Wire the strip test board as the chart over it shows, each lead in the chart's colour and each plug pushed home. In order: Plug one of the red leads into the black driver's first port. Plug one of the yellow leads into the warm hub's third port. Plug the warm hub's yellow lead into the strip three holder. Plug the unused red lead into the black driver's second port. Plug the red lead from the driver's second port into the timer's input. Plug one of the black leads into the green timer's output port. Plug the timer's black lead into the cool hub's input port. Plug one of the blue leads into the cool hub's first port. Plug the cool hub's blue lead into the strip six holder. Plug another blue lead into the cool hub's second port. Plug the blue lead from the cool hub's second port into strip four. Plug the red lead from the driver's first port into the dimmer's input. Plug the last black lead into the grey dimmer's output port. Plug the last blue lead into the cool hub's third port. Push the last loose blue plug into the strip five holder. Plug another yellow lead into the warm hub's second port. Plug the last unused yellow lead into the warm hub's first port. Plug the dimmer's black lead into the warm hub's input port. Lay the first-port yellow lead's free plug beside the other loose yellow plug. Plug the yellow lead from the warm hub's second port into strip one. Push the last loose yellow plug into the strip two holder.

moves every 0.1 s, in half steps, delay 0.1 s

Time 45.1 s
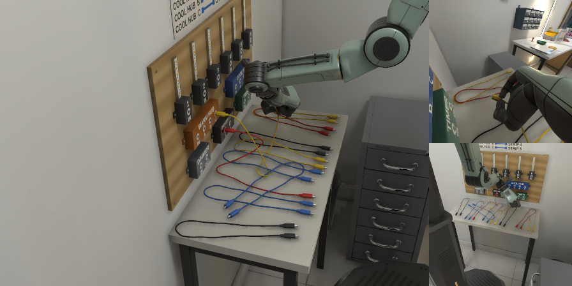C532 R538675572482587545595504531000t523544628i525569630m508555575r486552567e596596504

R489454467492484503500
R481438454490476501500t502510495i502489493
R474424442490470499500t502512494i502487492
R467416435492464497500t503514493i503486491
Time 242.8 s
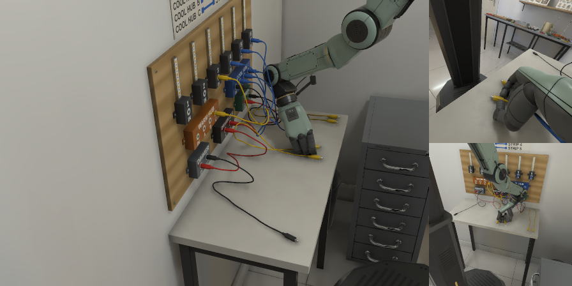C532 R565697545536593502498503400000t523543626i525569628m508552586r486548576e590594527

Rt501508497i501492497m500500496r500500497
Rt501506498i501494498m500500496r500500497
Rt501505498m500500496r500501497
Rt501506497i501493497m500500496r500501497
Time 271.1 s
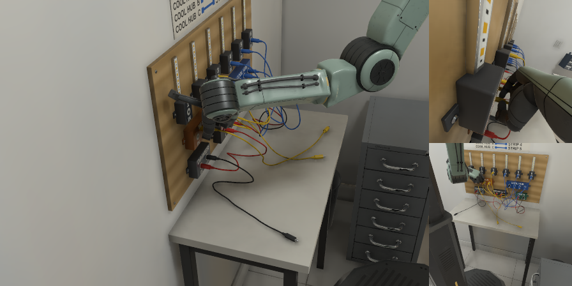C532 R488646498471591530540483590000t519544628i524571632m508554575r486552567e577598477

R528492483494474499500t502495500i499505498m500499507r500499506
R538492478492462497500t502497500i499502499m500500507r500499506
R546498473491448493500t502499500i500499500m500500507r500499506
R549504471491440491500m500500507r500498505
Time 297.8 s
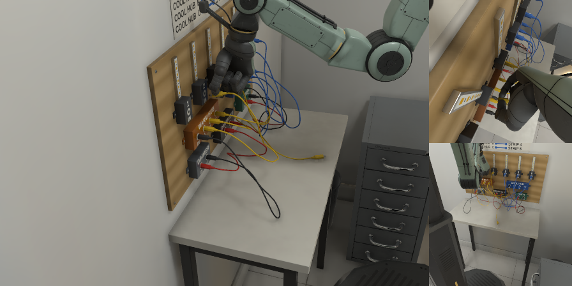C532 R493624500451576458530561573000t520546627i525569631m508554575r486552568e592601495

R502500500
hold
hold
hold
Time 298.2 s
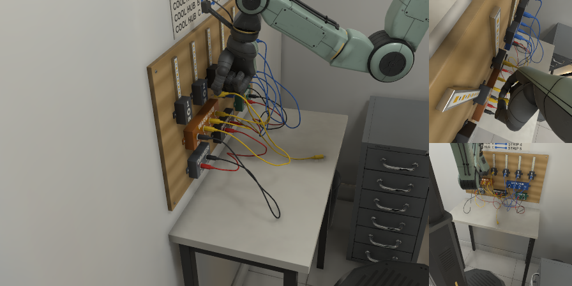C532 R494624500451576457530561573000t520546627i525569631m508554575r486552568e593601495

R512504497504498500500
R523510494508496497500
R539520492512492497500
R549532491516488494500
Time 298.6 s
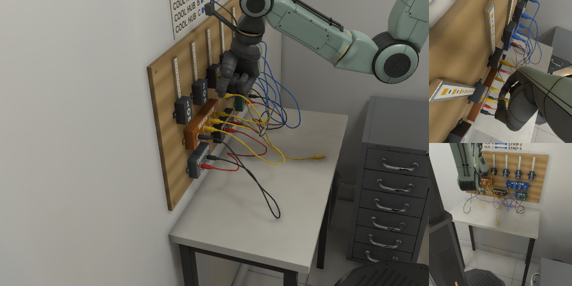C532 R497626499453578459529557576000t520546627i525569631m508554575r486552568e595602494

R558546492521482490500
R562556494525478487500
R564568496527474485500
R564574498529470485500
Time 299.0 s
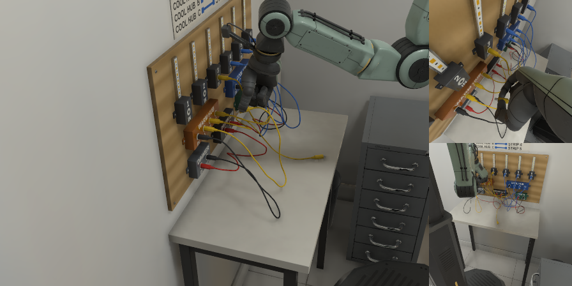C532 R511637498465588467521541589000t520546627i525569631m508554575r486552568e607605492

R564580500528464483500
R562584500526462481500
R560590502524460482500
R557592502522456482500
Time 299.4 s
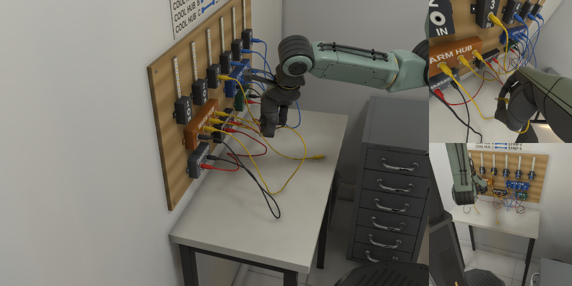C532 R526656498485597480499520598000t520546628i525569631m508554575r486552568e622606492

R555590505520456482500
R551588505518456482500
R547584503516456482500
R545580504514458482500
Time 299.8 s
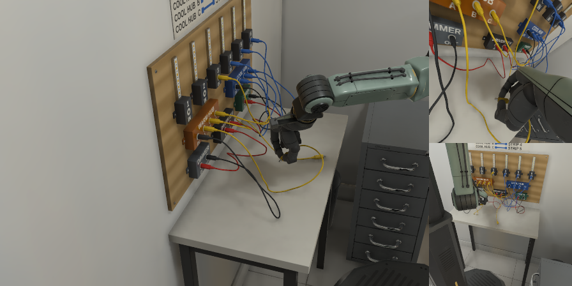C532 R538676500504600493467508594000t520546628i525569631m508554575r486552568e633606494

R539570504511464485500
R533560505509470487500
R522544502507476489500
R514530501503484494500
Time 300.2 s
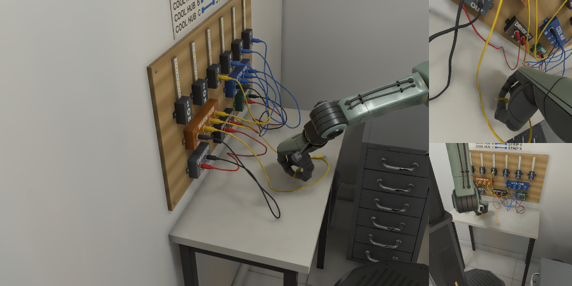C532 R547691501517599505444506583000t520545628i525569631m508554575r486552568e637606495

R506520499500492498500
R502516500
R500508500
hold
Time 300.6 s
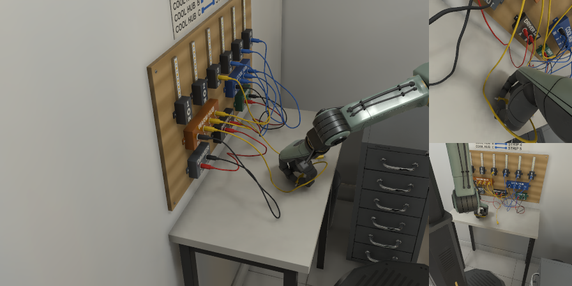C532 R548695501518598506439506579000t521545628i525569631m508554575r486552568e638606496

hold
hold
R500500500
hold
hold
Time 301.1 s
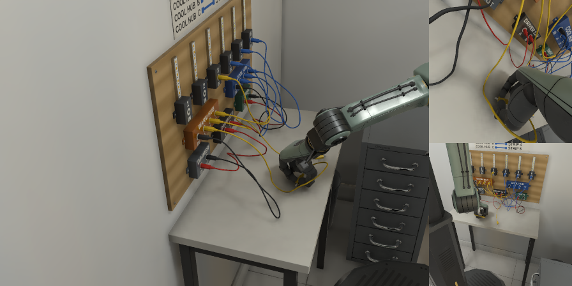C532 R548695501518598506439506579000t521545628i525569631m508554575r486552568e638606496

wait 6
R500502500t503512493i502487492m500499504r500498503
Rt502500498i500498497m500498509r500499506
R500504500t502493501i499506500m500499508r500497510
Rt501492501i498507500m500500508r500497508
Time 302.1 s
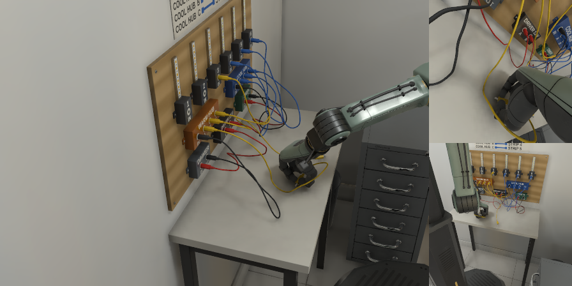C532 R548695501518598506440506579000t521545627i525569630m508552580r486551571e638606496

Rt500493502i498507501m500501506r500499506
Rt500497501i500502501
Rr500500501
Rt500501500i500499500
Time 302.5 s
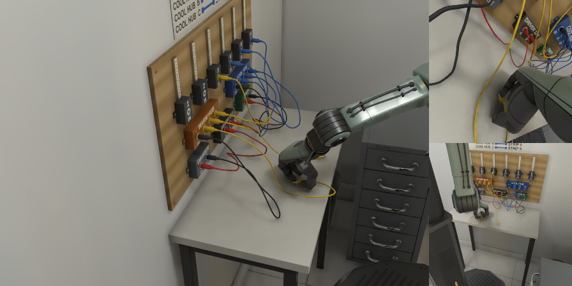C532 R548696501518598506440506579008t522537629i523576631m508553589r486549580e638606496

hold
hold
hold
R500496500
